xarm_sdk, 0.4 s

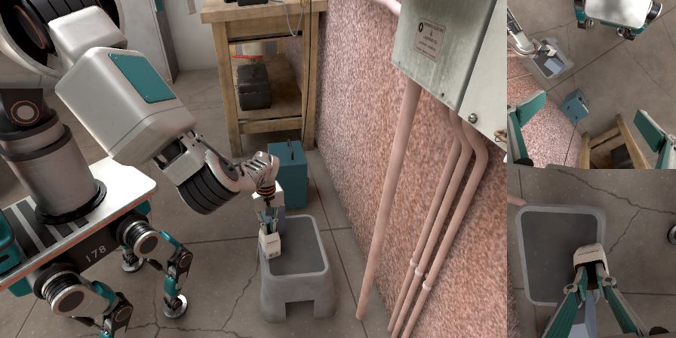R 447 -400 341, 0 0 -100, -86 50 0, 17. L 492 -56 985, 0 0 -100, 0 100 0, 144. Camera -75 -892 1129, 56 58 -59, 67 -74 -9
right.set_servo_cartesian([446.7, -399.8, 340.9, 180.0, 0.1, -120.3])
right.set_gripper_position(99)
left.set_servo_cartesian([492.0, -55.6, 985.2, 180.0, 0.2, -180.0])
left.set_gripper_position(850)

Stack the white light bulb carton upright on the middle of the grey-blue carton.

right.set_servo_cartesian([446.8, -399.8, 345.4, 180.0, 0.1, -120.2])
right.set_gripper_position(98)
